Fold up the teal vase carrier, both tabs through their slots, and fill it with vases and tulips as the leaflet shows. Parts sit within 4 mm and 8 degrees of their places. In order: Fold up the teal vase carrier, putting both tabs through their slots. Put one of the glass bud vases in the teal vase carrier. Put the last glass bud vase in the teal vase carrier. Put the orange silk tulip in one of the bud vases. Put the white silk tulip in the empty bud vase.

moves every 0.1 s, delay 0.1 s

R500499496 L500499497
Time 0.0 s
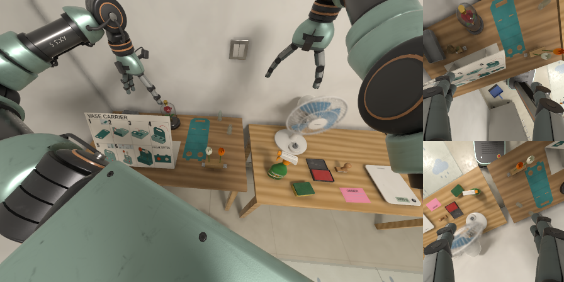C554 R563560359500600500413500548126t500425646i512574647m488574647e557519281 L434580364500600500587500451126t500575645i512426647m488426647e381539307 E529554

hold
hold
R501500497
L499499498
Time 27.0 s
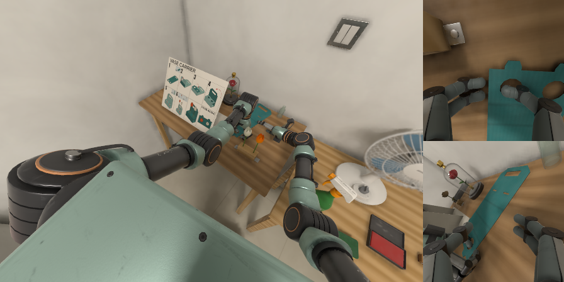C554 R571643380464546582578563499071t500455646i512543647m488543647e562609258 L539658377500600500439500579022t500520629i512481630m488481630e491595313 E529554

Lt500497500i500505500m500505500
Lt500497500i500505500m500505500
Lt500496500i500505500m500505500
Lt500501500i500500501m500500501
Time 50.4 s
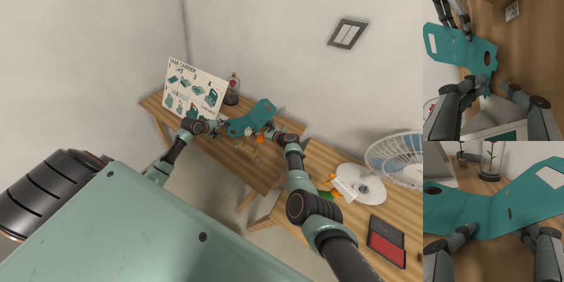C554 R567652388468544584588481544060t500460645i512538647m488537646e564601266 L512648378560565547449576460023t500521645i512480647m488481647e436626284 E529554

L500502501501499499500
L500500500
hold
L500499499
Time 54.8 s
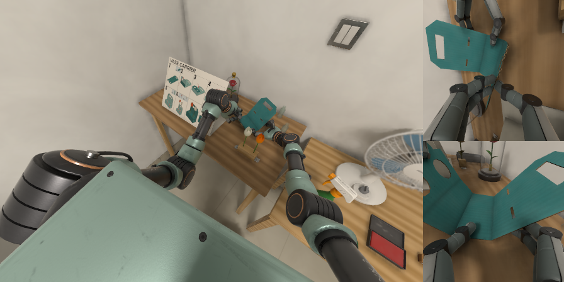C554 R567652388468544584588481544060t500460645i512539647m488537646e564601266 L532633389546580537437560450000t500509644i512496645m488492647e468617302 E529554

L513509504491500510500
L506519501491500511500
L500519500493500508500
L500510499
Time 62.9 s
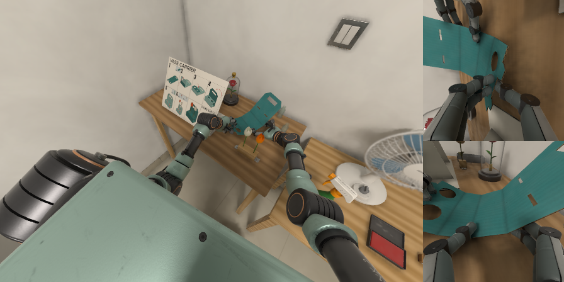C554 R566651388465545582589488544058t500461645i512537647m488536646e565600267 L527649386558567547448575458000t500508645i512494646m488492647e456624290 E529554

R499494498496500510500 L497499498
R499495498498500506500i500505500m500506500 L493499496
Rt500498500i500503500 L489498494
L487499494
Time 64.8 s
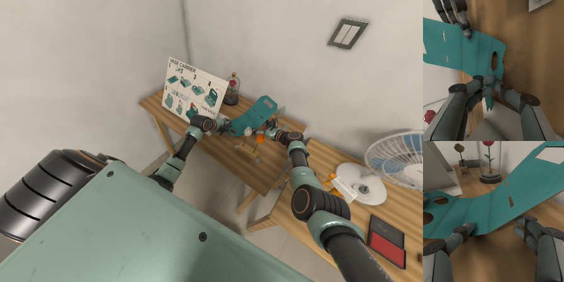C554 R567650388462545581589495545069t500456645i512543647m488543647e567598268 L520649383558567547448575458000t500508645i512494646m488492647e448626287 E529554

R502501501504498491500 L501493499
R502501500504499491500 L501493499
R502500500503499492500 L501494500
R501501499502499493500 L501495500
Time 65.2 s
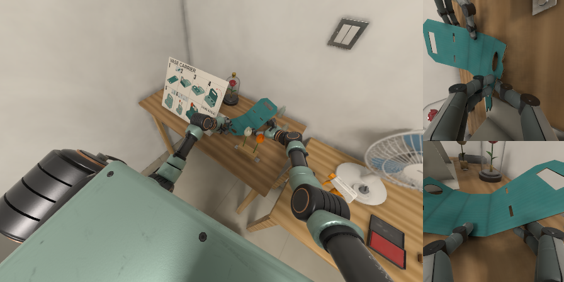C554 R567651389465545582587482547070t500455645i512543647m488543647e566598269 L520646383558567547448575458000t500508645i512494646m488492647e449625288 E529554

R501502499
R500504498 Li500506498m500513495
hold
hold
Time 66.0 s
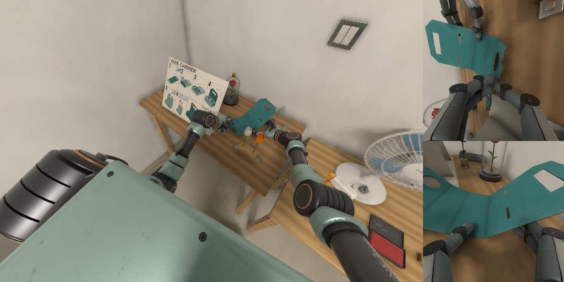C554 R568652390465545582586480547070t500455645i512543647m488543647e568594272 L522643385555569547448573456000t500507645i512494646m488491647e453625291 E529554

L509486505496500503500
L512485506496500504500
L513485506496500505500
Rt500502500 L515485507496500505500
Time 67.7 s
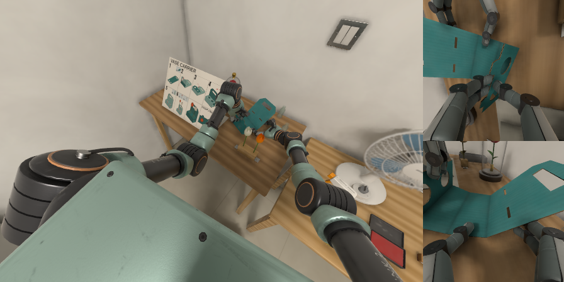C554 R568652390465545582586480547069t500457646i512543646m488543647e569593272 L536638391531591526430540441000t500507645i512493647m488488648e479607310 E529554

Rt500499500 Lt500502500i500498500m500498500
Ri500500501 L500502500500500500500t500504500i500497500m500497500
Lt500505500i500496499m500497499
Lt500514500i500488499m500491498
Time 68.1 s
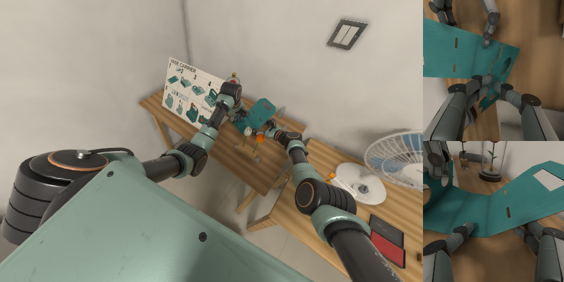C554 R568652390465545582586481547070t500456645i512543646m488543647e568593272 L536638391531591526431541441004t500509645i512491647m488485649e479607310 E529554

Lt500524500i500481500m500485498
Lt500529499i500480500m500484499
Lt500524498
Lt500506500i500493500
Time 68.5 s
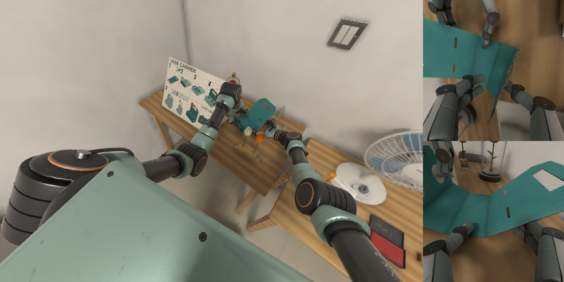C554 R568652390465545582586481547070t500456645i512543647m488543647e568594272 L536638391531591526431541441041t500532645i512474647m488472647e479608310 E529554

Lt500495501m500498500
hold
Lt500494501
Lt500496501
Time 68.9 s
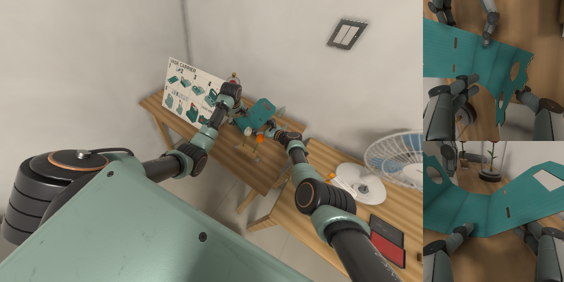C554 R568652390465545582586481547070t500456645i512543647m488543647e568594272 L536638391531591526431541441052t500537645i512468646m488467647e479608310 E529554

hold
Ri500501500 L500499500501500499500t500498500
L498497494502499497500
L494495488504498496500
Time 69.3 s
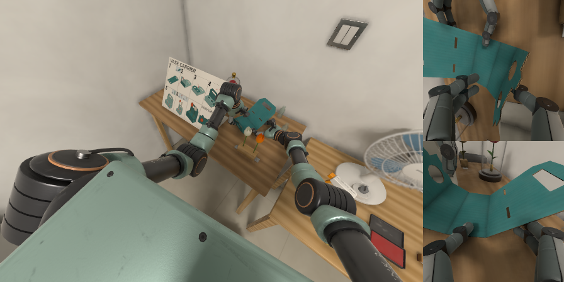C554 R568652390465545582586481547070t500456645i512543647m488543647e568594272 L536638391532591528431542441049t500533646i512467647m488467647e478609308 E529554

L488494488505499494500t500501500
L483494490506500493500
Rt500500501i500499500 L480497491506500493500
L478499490506500493500
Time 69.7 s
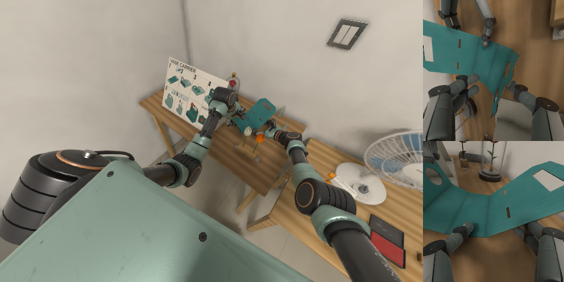C554 R568652390465544582586481547070t500456645i512544647m488543647e568594272 L531635386538586534436551443049t500533646i512467647m488467647e473615302 E529554

L475502488505500494500
L474506488505500495500
L478512490503500496500
L481517491502500497500
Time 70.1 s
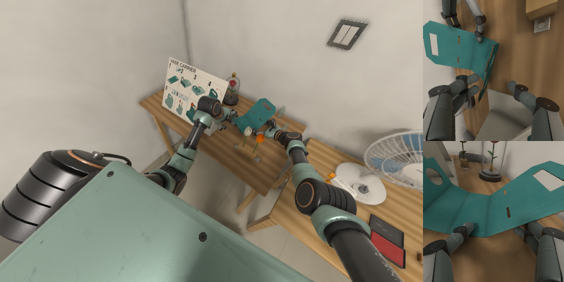C554 R568652390465545582586481547070t500456646i512543647m488543647e568594272 L521636381546579541441562448049t500534646i512467647m488467647e458623295 E529554

L487514494
L493508497
L498504499500500500500
Ri500499500 L499503500
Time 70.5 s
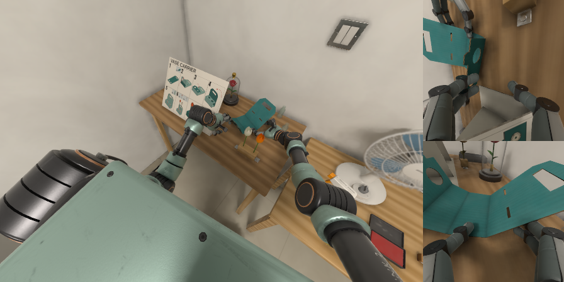C554 R568652390465545582586480547070t500456646i512543647m488543647e569593272 L515641379548576543443564449049t500534646i512467647m488467647e449625290 E529554

Rt500499500
hold
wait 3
L501500501
hold
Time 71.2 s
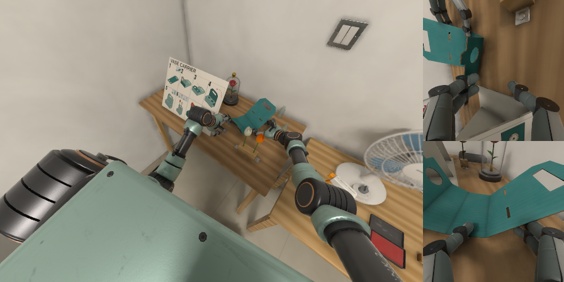C554 R568652390465545582586480547070t500456646i512543647m488543647e568593272 L515642379548576543443564449049t500534646i512467647m488467647e449625290 E529554

hold
hold
L508504506500506500500
L515506511500510500500
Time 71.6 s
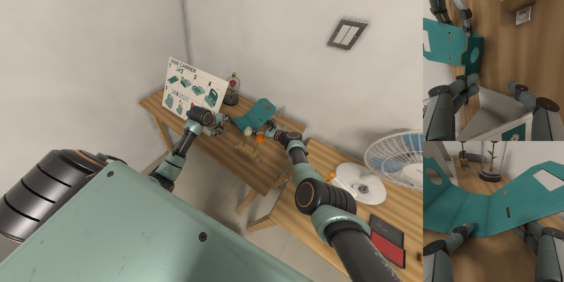C554 R568652390465545583586480547070t500456646i512543647m488543647e569593272 L516643380550576541441565451049t500534646i512467647m488467647e450625291 E529554

L519499512500507500500
L521490511
L522485510499501501500
L522486510499500502500
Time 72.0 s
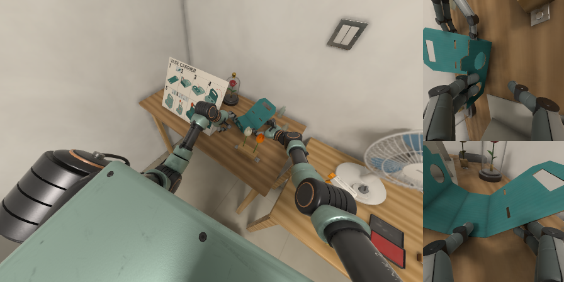C554 R568652390465545582586480547070t500456645i512543647m488543647e568593272 L525640385552577537438564455049t500534646i512468647m488467647e458622297 E529554

L522490511498500503500i500499500
L522492511498500503500
L522495510498500503500
L521498510498500503500
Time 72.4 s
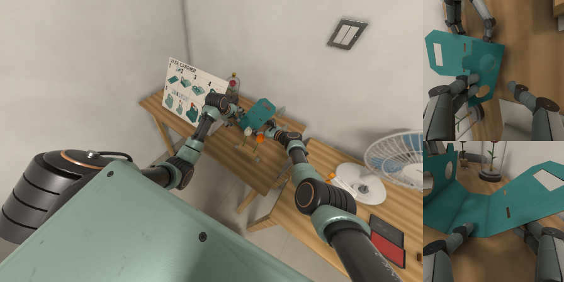C554 R568652390465545582586481547070t500456645i512543647m488543647e568593272 L533637388549580535435560454049t500534646i512468646m488467647e467618302 E529554

L520501510498500503500
L518503509498500503500i500498501
L517505508498500503500
L515507508498499503500
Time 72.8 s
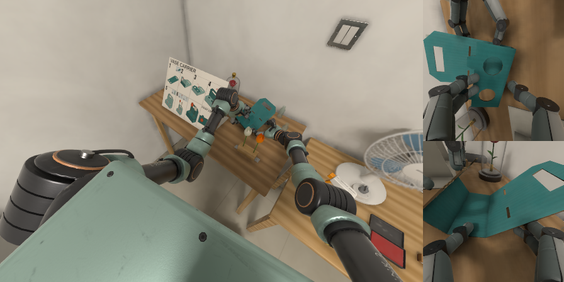C554 R568652390465545582586481547070t500456645i512543647m488543647e568594272 L542638393545583532432555452049t500534646i512467647m488467647e477610308 E529554

L514508507498499502500i500498500
L512509506498500502500
L508510504
L505510503
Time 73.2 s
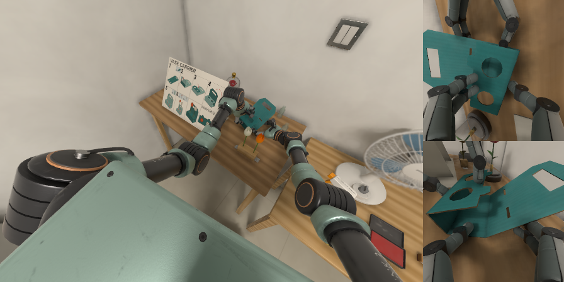C554 R568652390465545582586481547070t500456645i512543647m488543647e568594272 L547641395542585530431552450051t500534646i512465647m488467647e481606311 E529554

L502507501i500501500
L501504501i500502500
hold
Li500503500m500501500
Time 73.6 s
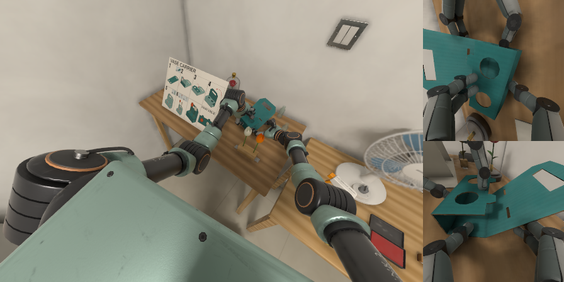C554 R568652390465545582586481547070t500456645i512543647m488543647e568594272 L548643396542585530431552450051t500534646i512465647m488466647e482605311 E529554

Lt500500499
hold
Ri500491500 Li500503500
Ri500482500
Ri500484500 Li500503499
Ri500494501
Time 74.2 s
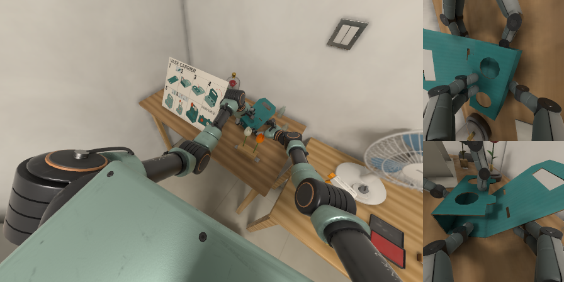C554 R568652390465545582586481547065t500456645i512533647m488543647e568594272 L548643396542585530431552450051t500535645i512466647m488467647e482605311 E529554

Rt500499500i501504501 Lt500499501
Rt500497500i502507501
Rt500496500i502506500 Li500502500
hold
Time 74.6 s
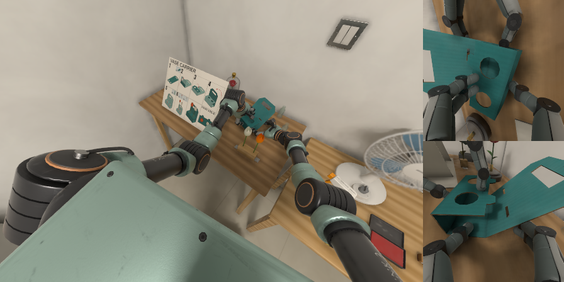C554 R568652390465545583586481547066t500455645i512535648m488543647e568594272 L548643396542585530431552450050t500534646i512467646m488467647e482605311 E529554

R499508496500500497500
hold
L500500500
hold
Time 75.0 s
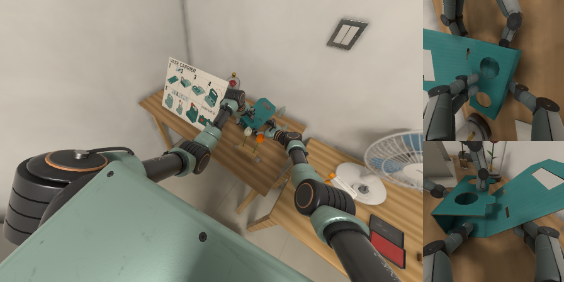C554 R568652390465544583586480547068t500455645i512537648m488543647e568594271 L548643396542585530431552450050t500534646i512467646m488467647e482605311 E529554

hold
Lt500499499
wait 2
Ri500481499 Li500501501
Ri500482499
Ri500487499
Rt500496500i501500501 Li500501500
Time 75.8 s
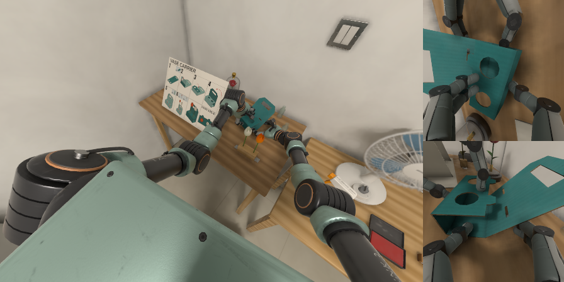C554 R568652390465544583586480547063t500455645i512527648m488543647e568594271 L548643396542585530431552450049t500534645i512467647m488467647e482605311 E529554

Rt500495500i501505501
Rt500494500i502506501 Lt500500501
Rt500493500i503503500
hold
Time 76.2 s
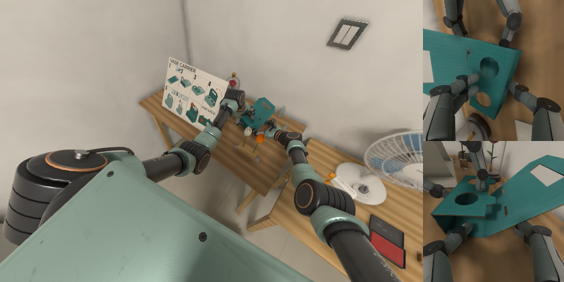C554 R568652390466544583586480547065t500454645i512529649m488543647e568594271 L548643395542585530431552450050t500534646i512467647m488467647e482605311 E529554

Li500500499
R498509496
Lt500500499
hold
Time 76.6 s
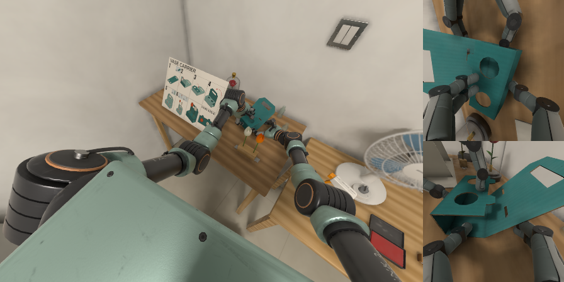C554 R568652390466544583586480547066t500454645i512530649m488543647e568593272 L548643396542585530431552450050t500534646i512467646m488467647e482605311 E529554

Ri500491498
Ri500483498
Ri500485499
Ri500492500
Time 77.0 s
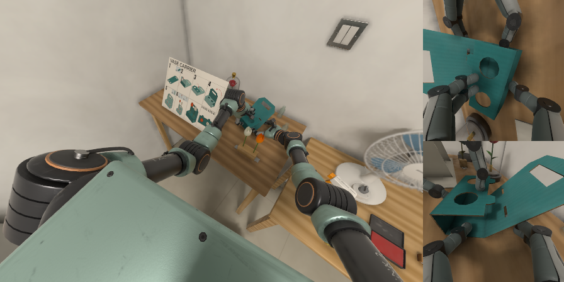C554 R568652390466544583586480547063t500453645i512524648m488543647e568593272 L548643396542585530431552450050t500534645i512467646m488467647e482605311 E529554

Rt500494500i501500501
Rt500493500i502503501
Rt500492500i502503501
hold
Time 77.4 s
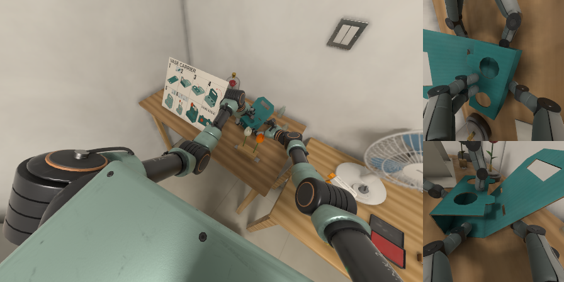C554 R568651390466544583586480546062t500453645i512521649m488543647e568593272 L548643396542585530431552450050t500534645i512467646m488467647e482605311 E529554

hold
hold
Ri500489497
Ri500480493 Li500501501
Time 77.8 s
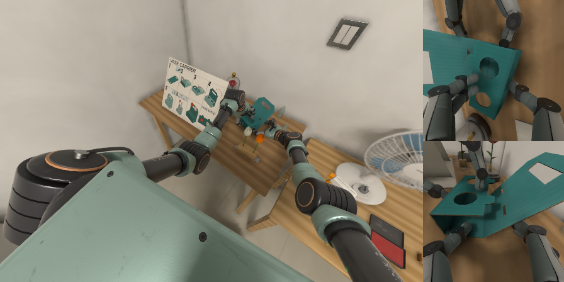C554 R568651390466544583586480546063t500453645i512523650m488543647e568593272 L548643396542585530431552450050t500534645i512467646m488467647e482605311 E529554

hold
Ri500491497
Rt500492500i501500500 Li500501500
Rt500491500i502503501
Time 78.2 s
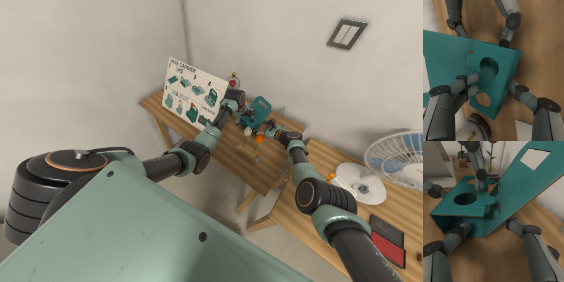C554 R569651390466544583586480546057t500452645i512510646m488543647e568593272 L548643395542585530431552450050t500534645i512467647m488467647e482605311 E529554

Rt500490500i503502501
hold
hold
hold
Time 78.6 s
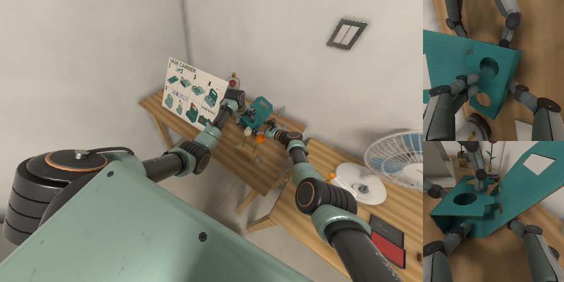C554 R569651390466544583586480546060t500451645i512514647m488543647e568593272 L548643395542585530431552450050t500534645i512467647m488467647e481605311 E529554

Ri500494499
Ri500482492 Li500501499
Ri500483492
Ri500488494
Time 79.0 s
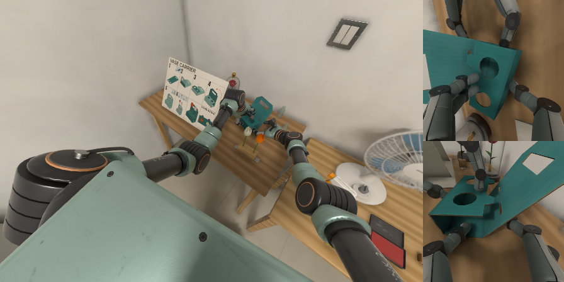C554 R569651390466544583586480546059t500451645i512510647m488543647e568593272 L548643395542585530431552450050t500534645i512467647m488467647e481605311 E529554

Rt500490500i501498498
Ri501501500
Rt500491500i500493496
hold
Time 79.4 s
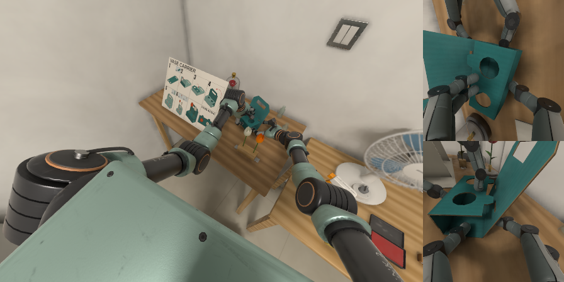C554 R569651390466544583586480546056t500451645i512505644m488543647e568593272 L548643395542585530431552450050t500534645i512467646m488467647e481605311 E529554

hold
hold
hold
hold
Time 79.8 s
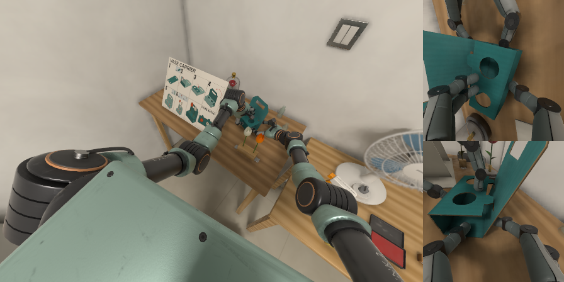C554 R569651390466544583586480546055t500451646i512502642m488543647e568593272 L548643395542585530431552450050t500534645i512467646m488467647e481605311 E529554

Ri500493494
Ri500487491 Li500501501
hold
hold
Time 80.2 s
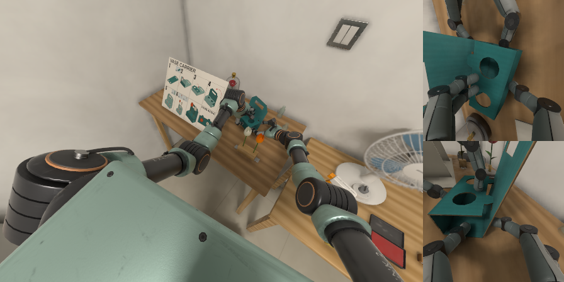C554 R569651390466544583586480546053t500450646i512499640m488543647e568593272 L548643395542585530431552450050t500534645i512467647m488467647e481605311 E529554

Ri500490493
hold
Li500499500
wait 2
L500502500
L501503500
L501503500
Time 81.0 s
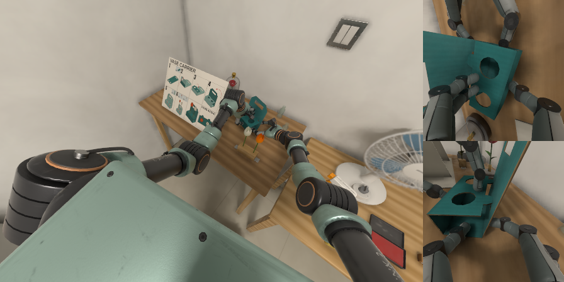C554 R569651390466544583586480546053t500450646i512498639m488543647e568593272 L548643395543585530431552450050t500534645i512467647m488467647e481605311 E529554

L500503500
L500504500t500500501
L500504500
L501503500
